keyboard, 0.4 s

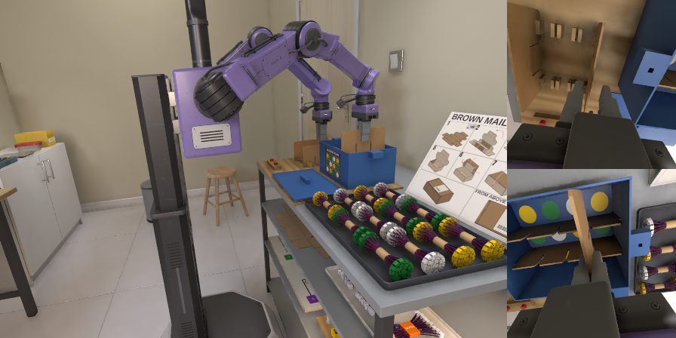R 388 229 1069, 0 100 0, 23 0 -97, 6. L 288 265 1314, 0 100 0, 20 0 -98, 26. Base. Camera 407, -2 29 96, 100 7 0

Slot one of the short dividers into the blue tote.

R> f50 x6 L> f32 s1
